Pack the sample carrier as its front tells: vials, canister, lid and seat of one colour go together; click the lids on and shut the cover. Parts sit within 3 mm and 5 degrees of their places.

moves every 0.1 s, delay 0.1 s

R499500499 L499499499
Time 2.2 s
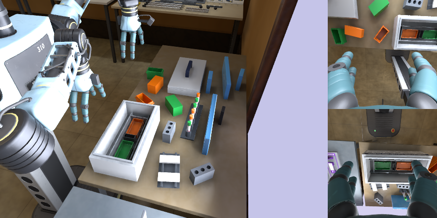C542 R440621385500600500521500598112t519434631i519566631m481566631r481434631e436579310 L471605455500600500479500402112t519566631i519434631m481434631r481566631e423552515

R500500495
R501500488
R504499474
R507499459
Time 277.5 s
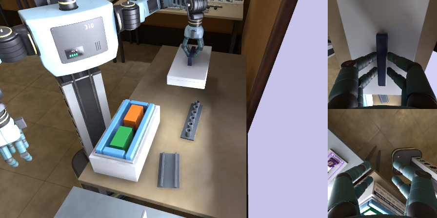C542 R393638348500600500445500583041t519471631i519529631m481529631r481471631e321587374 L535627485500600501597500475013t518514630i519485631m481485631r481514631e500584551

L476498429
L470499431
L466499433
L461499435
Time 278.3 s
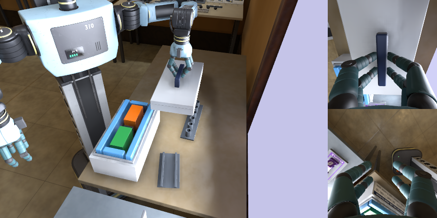C542 R393638348500600500445500583041t519471631i519529631m481529631r481471631e321587374 L517627442500600501597500475013t518514630i519485631m481485631r481514631e528586516

L445498448
L443499450
L442499451
L442500452
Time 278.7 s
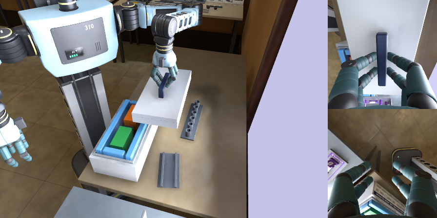C542 R393638348500600500445500583041t519471631i519529631m481529631r481471631e321587374 L500627425501600501597500475013t518514630i519485631m481485631r481514631e532585493

L442500452
L442501452
L442503453
L448506458
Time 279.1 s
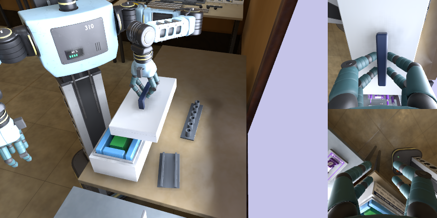C542 R393638348500600500445500583041t519471631i519529631m481529631r481471631e321587374 L482627409501600501597500475013t518514630i519485631m481485631r481514631e528585469

L459508468
L473508479
hold
hold
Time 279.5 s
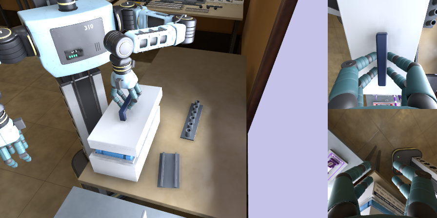C542 R392639348500600500445500583041t519471631i519529631m481529631r481471631e321587374 L468630397500600501597500475013t518514630i519485631m481485631r481514631e519585453

hold
hold
hold
L499505501499500501500
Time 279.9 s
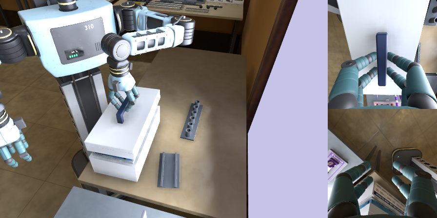C542 R393638348500600500445500583041t519471631i519529631m481529631r481471631e321587374 L467631396500600500597500475013t518514630i519485631m481485631r481514631e518586452

L499512501499500502500
L499518502499500503500
L500521502t500470482i500545463m500547459
L500520502
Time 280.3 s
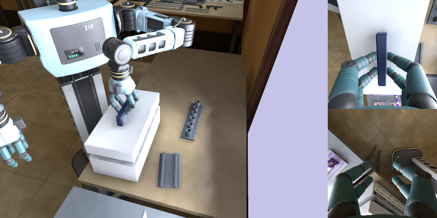C542 R393638348500600500445500583041t519471631i519529631m481529631r481471631e320587374 L466635396498600499597502475013t518514630i519485631m481485631r481514631e519587452

L500516502
L500509501
L500504502
hold
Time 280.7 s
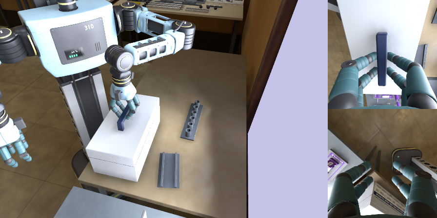C542 R393638348500600500445500583041t519471631i519529631m481529631r481471631e320587374 L467640396497600499597502475013t518514630i519485630m481485631r481514631e519590453

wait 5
L500498502
hold
hold
L500499502t500484492i500527485m500529484r500473485
Lt500500499i500501500m500500501r500501500
Lt500502500i500498500m500498500r500502500
Lt500503500i500496500m500496500r500504500
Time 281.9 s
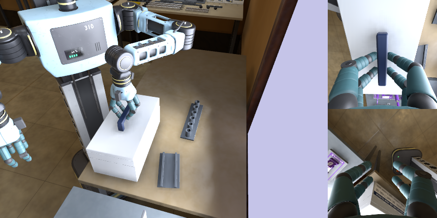C542 R393638348500600500445500583041t519471631i519529631m481529631r481471631e320587374 L467640396497600499597502475016t518516630i519484631m481484632r481516631e519591453

Lt500510501i500490500m500488499r500510500
Lt500525500i500475499m500476498r500524499
Lt500525500i500476500m500475499r500525500
Lt500517500m500483499r500518500
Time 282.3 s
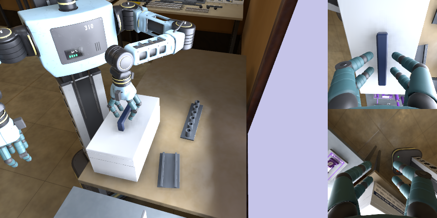C542 R393638348500600500445500583041t519471631i519529631m481529631r481471631e321587374 L466640396497600499597502475046t518532631i519469631m481469632r481530631e519591453

Li500492500
hold
Lm500499500
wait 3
L500496502
L500490502
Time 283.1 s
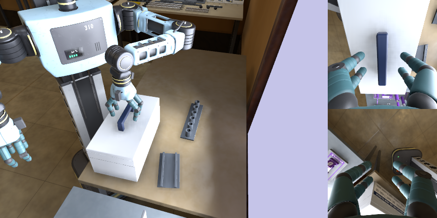C542 R393638348500600500445500583041t519471631i519529631m481529631r481471631e321587374 L467640396497600499597502475070t518543631i519457631m481457631r481543631e519591453

L501480502
L501468501
L500457501
L500447501
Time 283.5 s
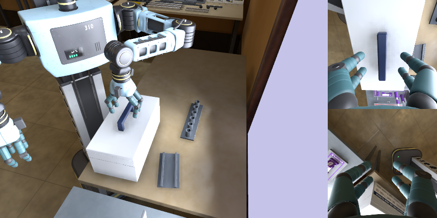C542 R393638348500600500445500583041t519471631i519529631m481529631r481471631e321587374 L467635396497600499597502475070t518543631i519457631m481457631r481543631e519588453

L499448502
L500456502e496473498
L500470502e497479499
Le498485500
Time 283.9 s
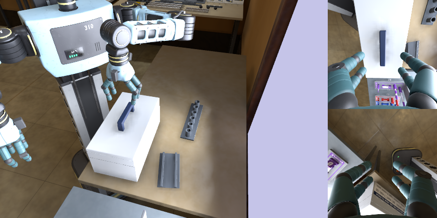C542 R393638348500600500445500583041t519471631i519529631m481529631r481471631e321587374 L467619396497600499597502475070t518543631i519457631m481457631r481543631e518581452

hold
hold
hold
hold
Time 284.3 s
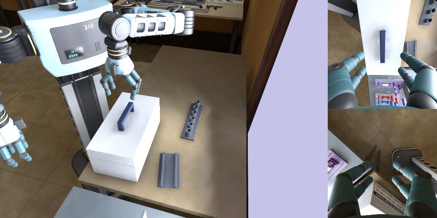C542 R393639348500600500445500583041t519471631i519529631m481529631r481471631e321587374 L467616396497600499597502475070t518543631i519457631m481457631r481543631e518577452

L500499502
hold
hold
hold
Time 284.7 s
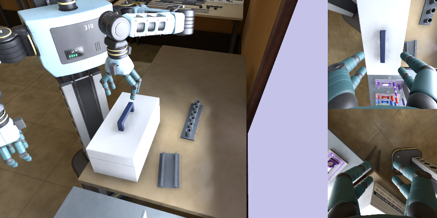C542 R393638348500600500445500583041t519471631i519529631m481529631r481471631e321587374 L467615396497600499597502475070t518543631i519457631m481457631r481543631e518577452

hold
hold
hold
hold
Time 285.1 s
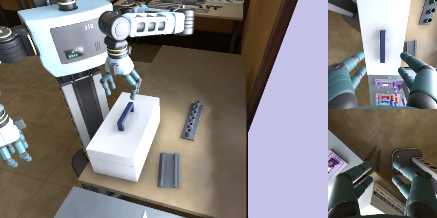C542 R393638348500600500445500583041t519471631i519529631m481529631r481471631e321587374 L467615396497600499597502475070t518543631i519457631m481457631r481543631e518577452

done
